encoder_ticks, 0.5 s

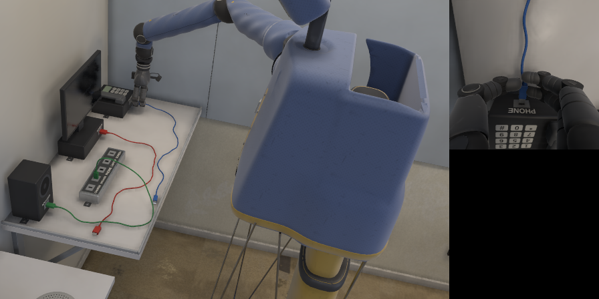R joints 85 56 -122 57 -57 21 -3, 783 -749 35, -1 9 -100, -16 98 9, 3, tips 0 -16 159, 15 5 158, -15 14 161. Torso joints 901. Base. Camera 25 1228 1289, 14 -81 -57, -96 -25 13
3016,2681,658,2692,1403,2288,2018,3,0,-16,159,15,5,158,-15,14,161,901,0,0,2048

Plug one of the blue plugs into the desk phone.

3002,2650,657,2642,1399,2314,2010,0,0,2,148,15,-5,152,-15,-3,152,901,0,0,2048
